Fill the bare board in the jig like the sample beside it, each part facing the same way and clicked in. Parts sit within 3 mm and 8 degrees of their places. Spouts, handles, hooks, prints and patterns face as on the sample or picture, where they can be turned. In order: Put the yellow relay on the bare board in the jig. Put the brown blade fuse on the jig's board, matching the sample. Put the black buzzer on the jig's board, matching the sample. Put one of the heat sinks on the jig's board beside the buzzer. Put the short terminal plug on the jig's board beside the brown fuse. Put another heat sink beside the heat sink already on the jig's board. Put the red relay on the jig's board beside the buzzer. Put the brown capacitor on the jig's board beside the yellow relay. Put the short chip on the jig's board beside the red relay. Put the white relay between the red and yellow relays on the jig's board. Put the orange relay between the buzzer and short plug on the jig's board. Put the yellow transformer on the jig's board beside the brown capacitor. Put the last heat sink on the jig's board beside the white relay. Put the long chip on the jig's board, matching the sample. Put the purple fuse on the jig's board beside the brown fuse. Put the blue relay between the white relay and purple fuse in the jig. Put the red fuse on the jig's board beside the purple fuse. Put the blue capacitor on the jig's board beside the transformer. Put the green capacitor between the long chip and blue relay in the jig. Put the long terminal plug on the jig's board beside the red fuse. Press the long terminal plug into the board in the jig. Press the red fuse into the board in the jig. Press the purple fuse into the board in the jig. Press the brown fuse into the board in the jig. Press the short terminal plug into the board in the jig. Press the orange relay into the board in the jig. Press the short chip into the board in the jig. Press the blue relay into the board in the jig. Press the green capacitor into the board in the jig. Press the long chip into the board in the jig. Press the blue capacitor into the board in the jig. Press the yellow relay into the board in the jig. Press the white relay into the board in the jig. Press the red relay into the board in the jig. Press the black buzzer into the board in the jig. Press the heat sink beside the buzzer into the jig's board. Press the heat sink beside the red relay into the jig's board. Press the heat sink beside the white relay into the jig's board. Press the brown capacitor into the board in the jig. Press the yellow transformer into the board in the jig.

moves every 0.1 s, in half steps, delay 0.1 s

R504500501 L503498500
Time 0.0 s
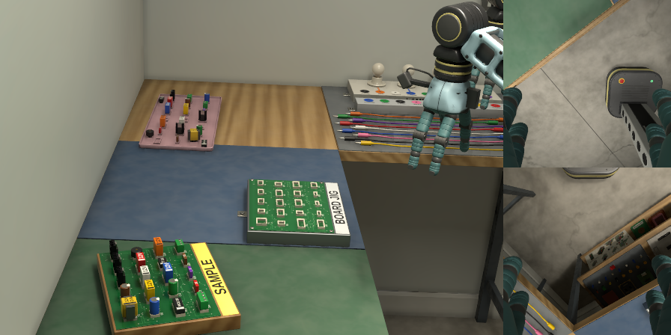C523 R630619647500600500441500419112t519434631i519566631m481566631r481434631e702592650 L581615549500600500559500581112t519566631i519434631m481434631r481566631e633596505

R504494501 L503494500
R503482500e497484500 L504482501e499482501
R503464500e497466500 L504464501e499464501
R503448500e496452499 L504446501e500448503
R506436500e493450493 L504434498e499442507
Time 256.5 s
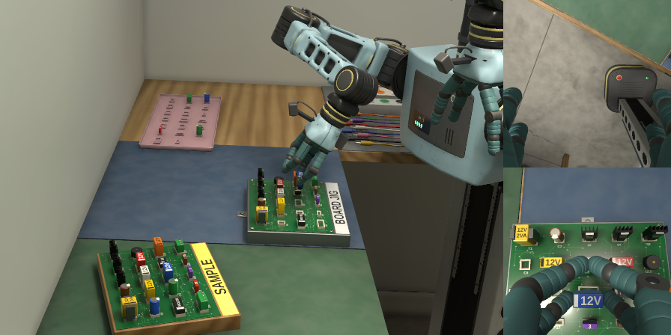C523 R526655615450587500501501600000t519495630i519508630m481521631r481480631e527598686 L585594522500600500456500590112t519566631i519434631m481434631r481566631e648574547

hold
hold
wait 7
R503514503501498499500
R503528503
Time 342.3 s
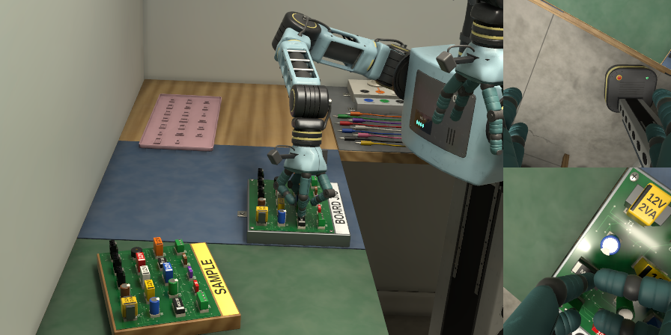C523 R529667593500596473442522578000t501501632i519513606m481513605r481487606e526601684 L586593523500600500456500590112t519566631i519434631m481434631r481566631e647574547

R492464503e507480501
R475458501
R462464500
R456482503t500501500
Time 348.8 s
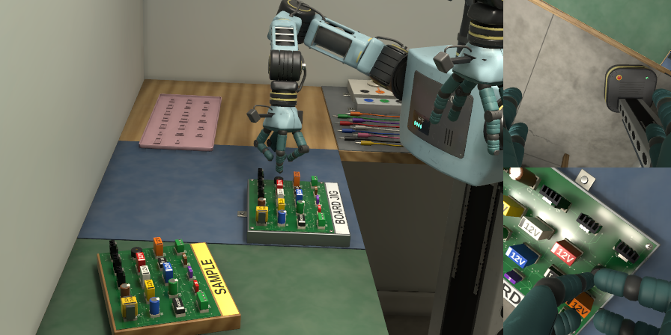C523 R520662638500596474442521579000t501500632i519513606m481513605r481487606e529603729 L585593523500600500456500590112t519566631i519434631m481434631r481566631e648574548

R497536506
R497532503e497504497
R500526503
R499528504t500501500
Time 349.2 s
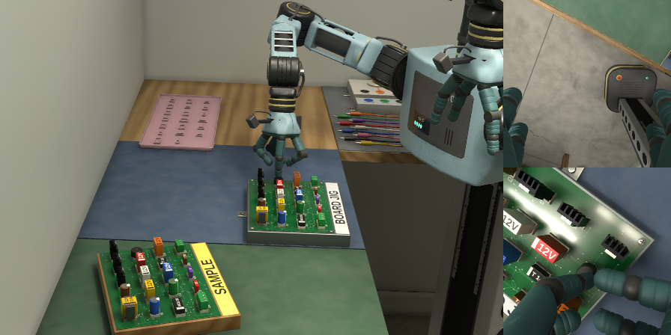C523 R519666639500597474442521579000t501500632i519513606m481513605r481487606e528604729 L585594522500600500456500590112t519566631i519434631m481434631r481566631e648574548

R497530506
Rt500500501
R496528504
Rt500499501
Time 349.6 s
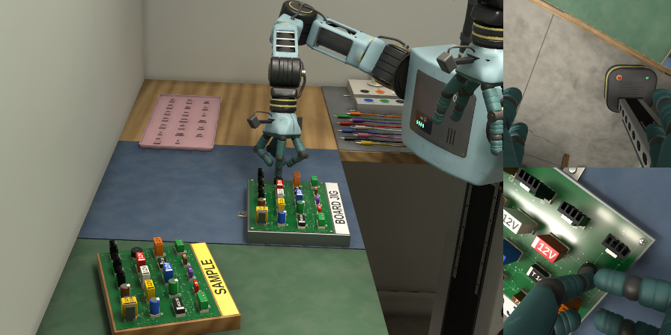C523 R519667639499596473442522578000t501502632i519513606m481513605r481487606e528604729 L586594522500600500456500590112t519566631i519434631m481434631r481566631e647574547

Rt500498501
hold
R497510503
R497474503t500498501
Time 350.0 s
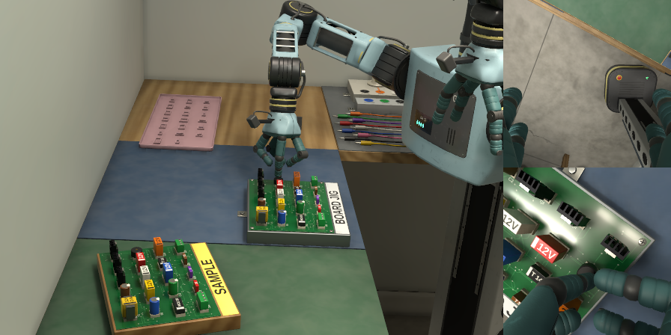C523 R519667639499596473442522579000t501501632i519513606m481513605r481487606e528604729 L586594522500600500456500590112t519566631i519434631m481434631r481566631e647574547

R486458503
R469458504
R459476509t500501500
R456490506
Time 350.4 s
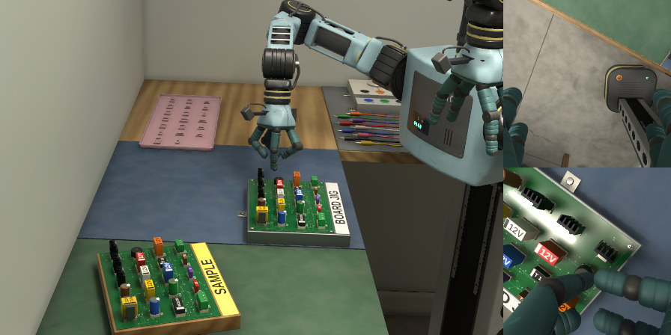C523 R514661640500597474442521579000t501500633i519513606m481513605r481487606e529603729 L585594522500600500456500590112t519566631i519434631m481434631r481566631e648574548

R463498504
R479504502
R492506503
R500504503
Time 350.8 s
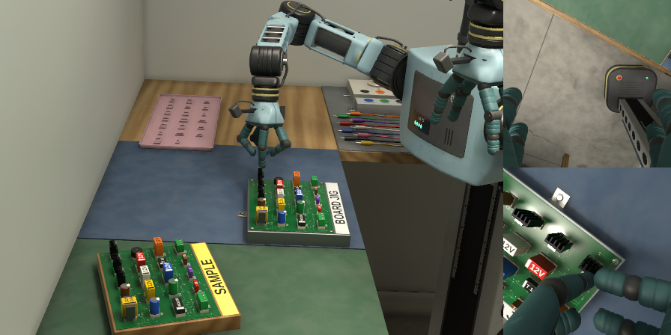C523 R510661640500597474442521579000t501500633i519513606m481513605r481487606e528603729 L585594522500600500456500590112t519566631i519434631m481434631r481566631e648574548

R501508501
R500516503
R497522503
R496528504t500499500
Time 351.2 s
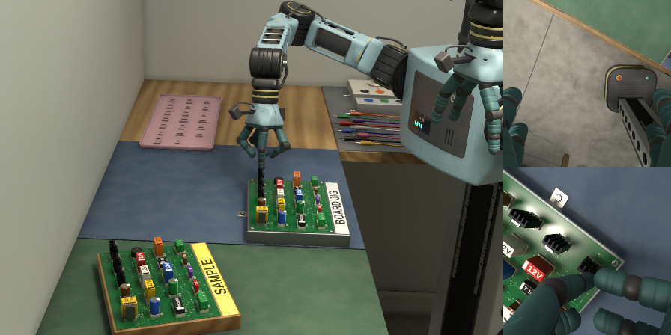C523 R510662640500596474442521579000t501501632i519513606m481513605r481487606e528604729 L585593522500600500456500590112t519566631i519434631m481434631r481566631e648574547

R496532504
hold
Rt500499500
hold
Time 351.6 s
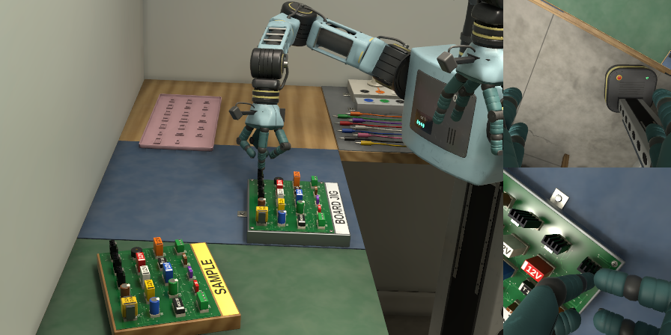C523 R510663640499596473442522578000t501501632i519513606m481513605r481487606e528604729 L586594522500600500456500590112t519566631i519434631m481434631r481566631e647574547

hold
R494510503e500494494
R496494499t500501500
R498488473t500501500
R501488449t500501500
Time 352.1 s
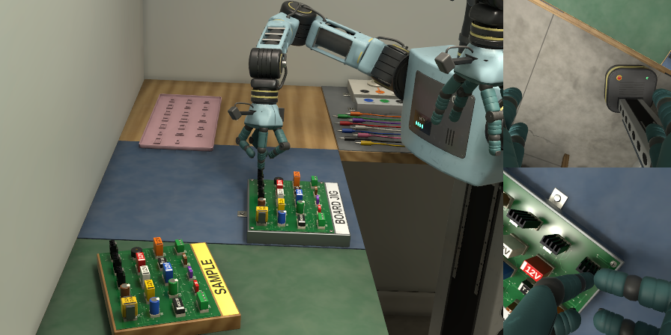C523 R508662639500597474442521579000t501501632i519513606m481513605r481487606e528603727 L584594522500600500456500590112t519566631i519434631m481434631r481566631e647575548

R509490437
R509494443
R506510464
R501524484
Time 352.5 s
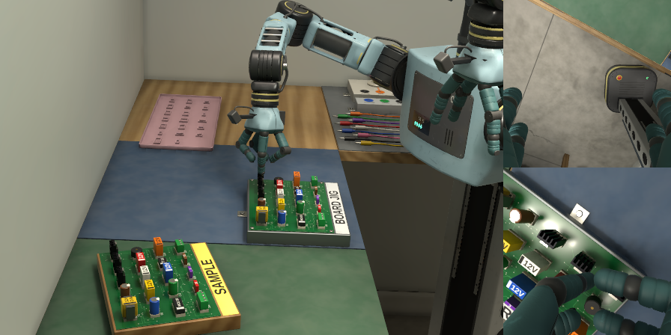C523 R510661629500597475442521579000t501501632i519513606m481513605r481487606e525601718 L585594522500600500456500590112t519566631i519434631m481434631r481566631e648574548

R496530499
R496530504
R496532504t500498501
hold
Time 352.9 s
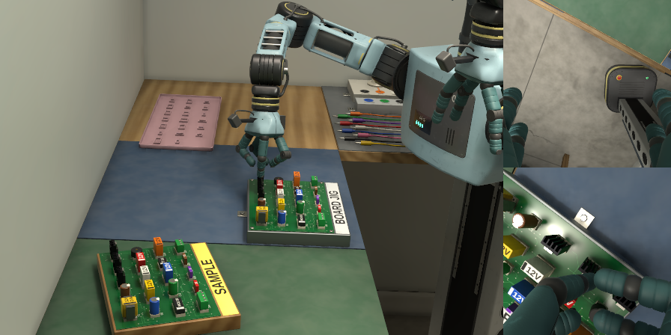C523 R509663629499596473442521579000t501503631i519513606m481513605r481487606e525602718 L586593523500600500456500590112t519566631i519434631m481434631r481566631e648574547

Rt500497502
Rt500496502
Rt500495502
hold
R497520503t500494502
R497500503
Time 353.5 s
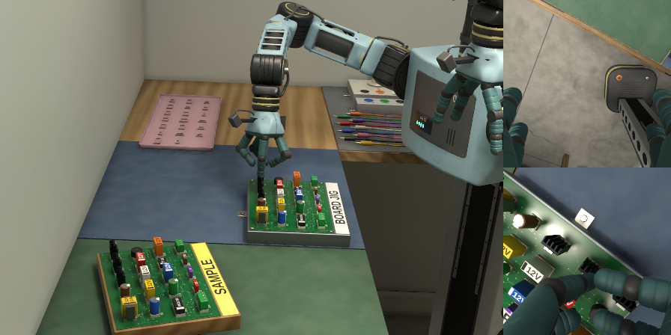C523 R509663629499596473442522578000t501502631i519513606m481513605r481487606e525603718 L586593523500600500456500590112t519566631i519434631m481434631r481566631e647574548

R498490487e499488483
R500488462t500496502e496484458
R505488442
R510490439t500502500
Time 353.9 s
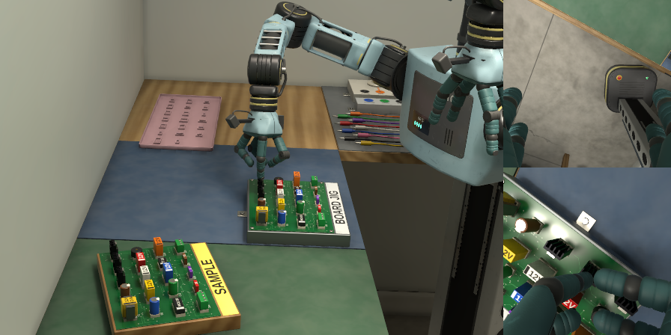C523 R508662625500597474442521579000t501497633i519513606m481513605r481487606e524601712 L584594522500600500456500590112t519566631i519434631m481434631r481566631e648574548

R508502453t500503499
R502518474
R497528494
R496530502
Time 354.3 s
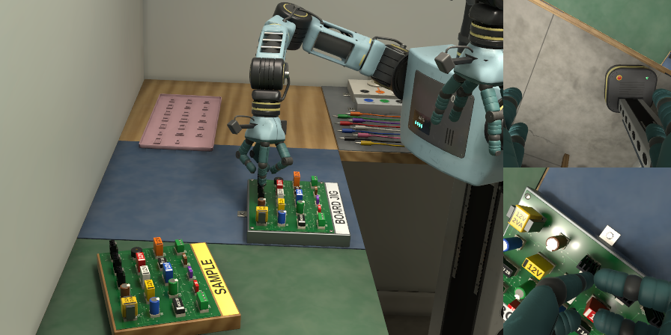C523 R510662617500597474442521579000t501500632i519513606m481513605r481487606e524601706 L585594522500600500456500590112t519566631i519434631m481434631r481566631e648574547

R496532504
hold
hold
hold
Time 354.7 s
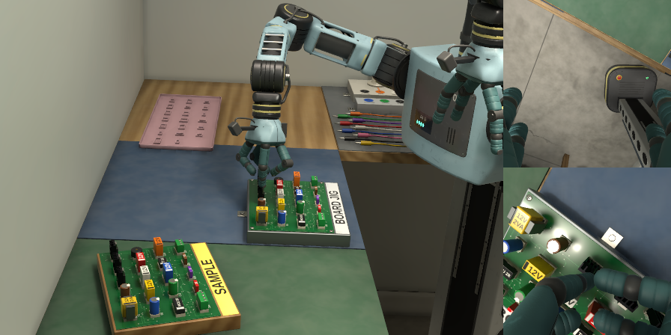C523 R510663617499596473442522578000t501501632i519513606m481513605r481487606e523601706 L586593522500600500456500590112t519566631i519434631m481434631r481566631e648574547

R493510505
R494494500
R498490476
R499488450t500501500
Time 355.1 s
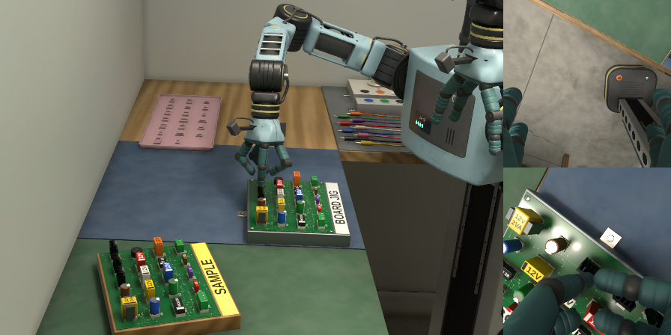C523 R509662616500597474442521579000t501500633i519513606m481513605r481487606e524601705 L584594522500600500456500590112t519566631i519434631m481434631r481566631e647574547

R506490440
R509494446
R507504466
R502512486
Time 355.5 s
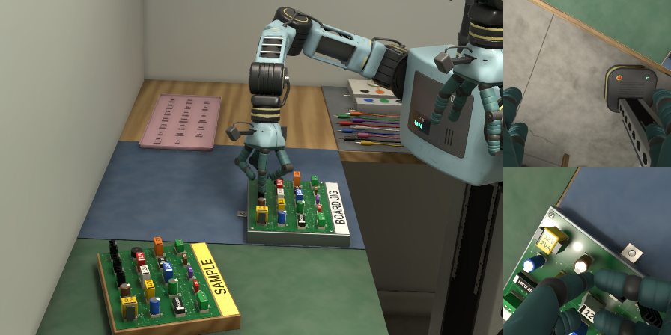C523 R510661606500597475442521579000t501500633i519513606m481513605r481487606e524601696 L585594522500600500456500590112t519566631i519434631m481434631r481566631e648574547

R499522499
R497526503
R497526503e498508496
R497530503e498510496
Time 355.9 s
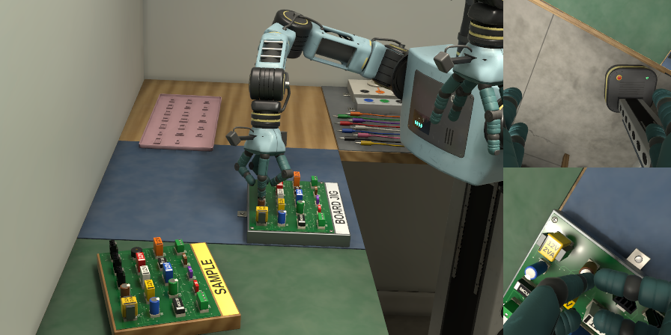C523 R509663606500596474442521579000t501501632i519513606m481513605r481487606e524602695 L585593523500600500456500590112t519566631i519434631m481434631r481566631e648574547

R496532502e500508494
R494530503
hold
Rt500498500
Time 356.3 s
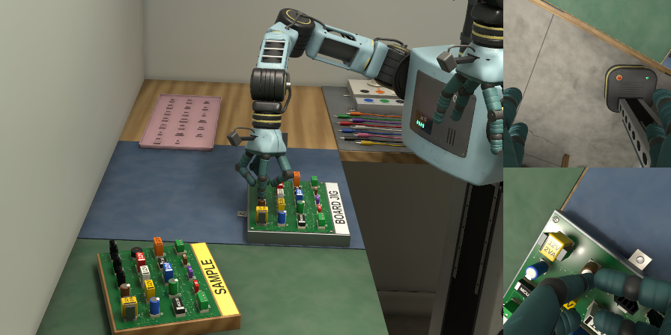C523 R510664605499596473442522578000t501501632i519513606m481513605r481487606e524602695 L586593523500600500456500590112t519566631i519434631m481434631r481566631e647574547

hold
Rt500498501
R494516503t500499500
R494494503
R495484487t500499501
R498482460t500499501
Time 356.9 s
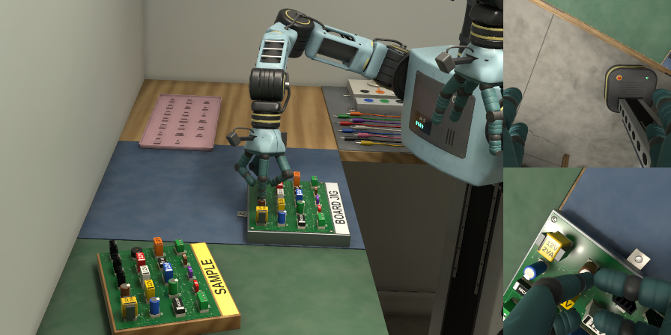C523 R509663606500597474442521579000t502500632i519513606m481513605r481487606e524602695 L585594522500600500456500590112t519566631i519434631m481434631r481566631e647575548

R506484446t500501500
R512492443
R508504456
R500520476
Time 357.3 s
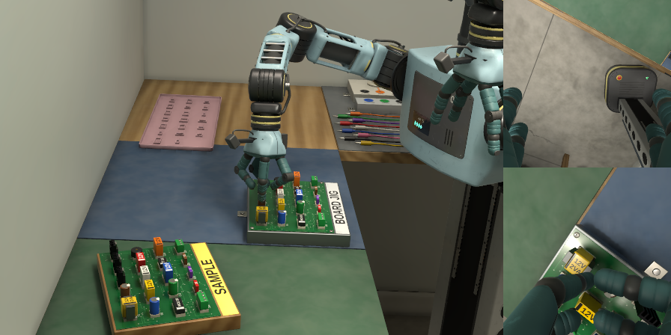C523 R510661596500597475442521579000t502500632i519513606m481513605r481487606e525602687 L585594522500600500456500590112t519566631i519434631m481434631r481566631e648575548

R494528492
R494530500
R494532503
hold
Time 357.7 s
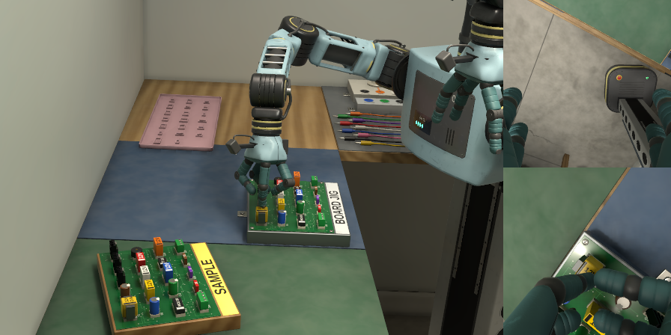C523 R509663594500596473442522579000t501501632i519513606m481513605r481487606e526603683 L586593523500600500456500590112t519566631i519434631m481434631r481566631e648574548

hold
hold
hold
R494514503
R494496503
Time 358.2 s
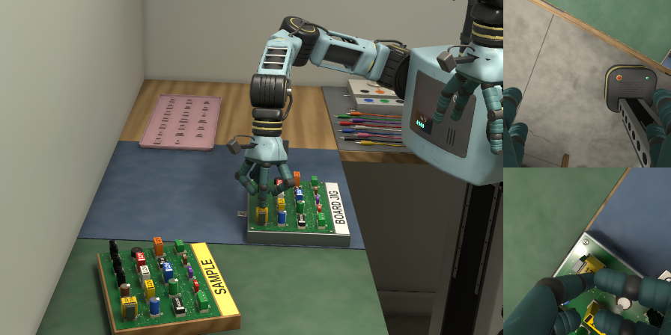C523 R510663594500596473442522578000t501501632i519513606m481513605r481487606e526604683 L586593523500600500456500590112t519566631i519434631m481434631r481566631e647574548

R494464503t500500501
R496428507t500500501
R507404522
R510404542
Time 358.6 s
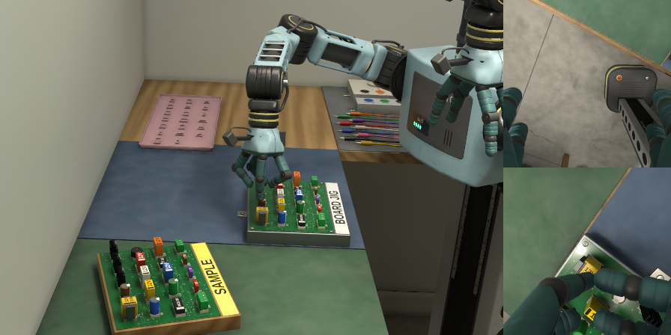C523 R508654595500597474442521579000t501500633i519513606m481513605r481487606e527600684 L584594522500600500456500590112t519566631i519434631m481434631r481566631e648575548

R511432567t500500499e500464559
R509462587e496474584
R510486599e495484594
R510494599
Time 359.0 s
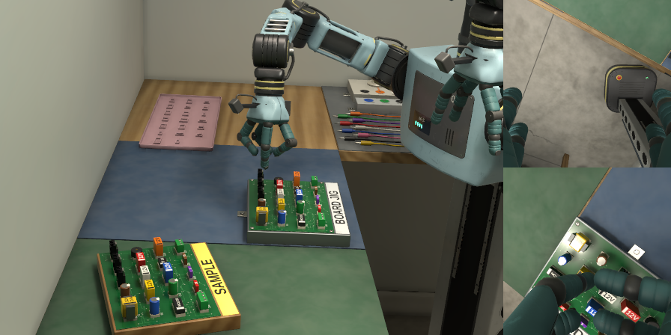C523 R510645608500596474442521579000t501500632i519513606m481513605r481487606e526595697 L585594522500600500456500590112t519566631i519434631m481434631r481566631e648574548

R510498580
R508500556
R506502532
hold
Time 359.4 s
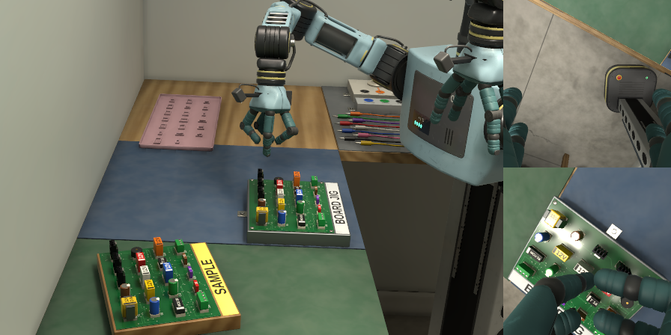C523 R511645619500596474442521579000t501500632i519513606m481513605r481487606e526595708 L585593522500600500456500590112t519566631i519434631m481434631r481566631e648574547

hold
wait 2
Rm500500501
Rt502490504i500505508m500505509r500495508
Rt507470507i500521522m500521522r500479522
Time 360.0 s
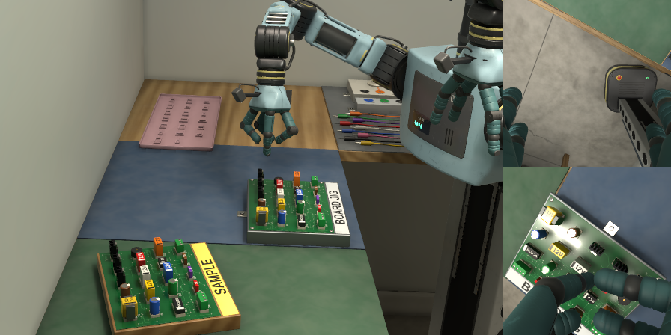C523 R511645619500597474442521579000t501500632i519513606m481513606r481487606e526595709 L585594522500600500456500590112t519566631i519434631m481434631r481566631e648574547

Rt511450503i500541525m500541525r500459525
Rt512449496i500546516m500546516r500454516
Rt510463492
Ri500518499m500518499r500482499
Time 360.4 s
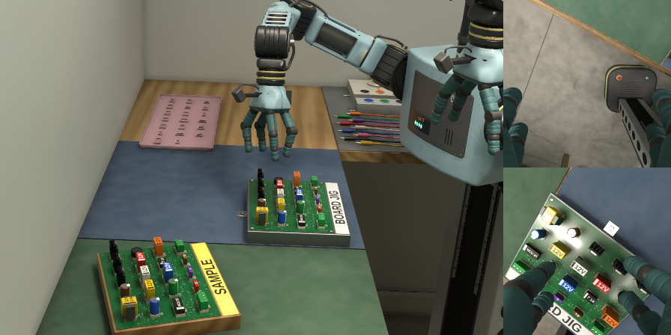C523 R511645619500597474442521579092t514446635i519554632m481554632r481446632e526595708 L585594522500600500456500590112t519566631i519434631m481434631r481566631e648574547

Rt503492497i500507499r500493499
Rm500503500
Rt501499500
hold
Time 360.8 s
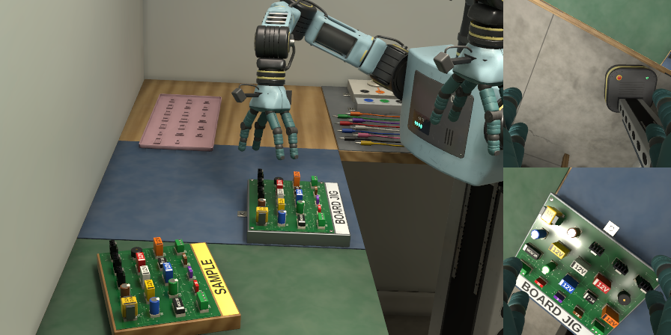C523 R511645619500597474442521579112t518434631i519566631m481566631r481434631e526595708 L585594522500600500456500590112t519566631i519434631m481434631r481566631e648574547

hold
hold
hold
hold
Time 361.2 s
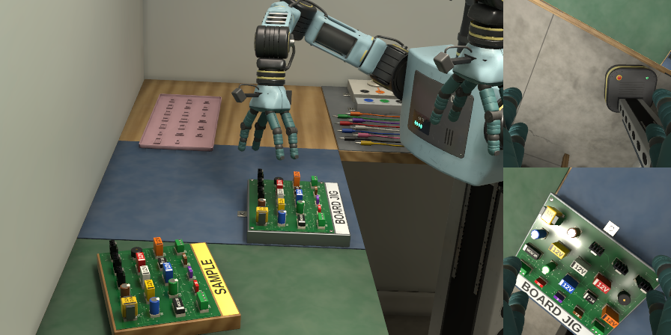C523 R511645619500597474442521579112t519434631i519566631m481566631r481434631e526595709 L585594522500600500456500590112t519566631i519434631m481434631r481566631e648574547

hold
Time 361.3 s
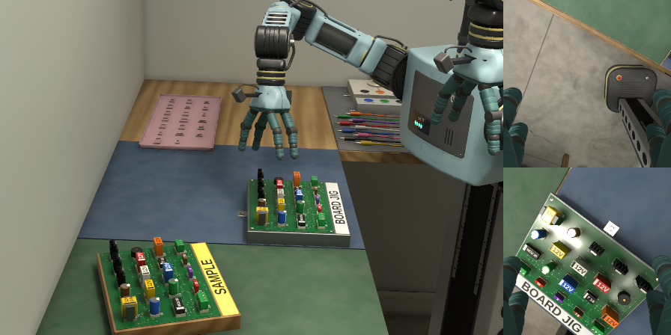C523 R511645619500597474442521579112t519434631i519566631m481566631r481434631e526595709 L585594522500600500456500590112t519566631i519434631m481434631r481566631e648574547

hold
hold
hold
hold
hold
hold
hold
hold
hold
hold
hold
hold
R501498501
done
